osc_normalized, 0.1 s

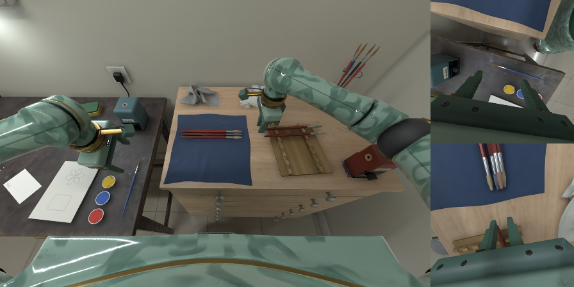R 501 -165 880, 0 1 -100, 100 3 0, 21. L 365 279 913, 18 0 -98, -98 0 -18, 79. Base. Head 0 58. Camera 143 0 1339, 53 0 -85, 0 -100 0

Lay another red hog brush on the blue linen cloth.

[-0.010, -0.111, -0.002, -0.005, -0.002, 0.011, 0.62, 0.000, 0.000, 0.000, 0.000, 0.000, 0.000, -0.44, 0.000, 0.000, 0.000, 0.000, 0.000]
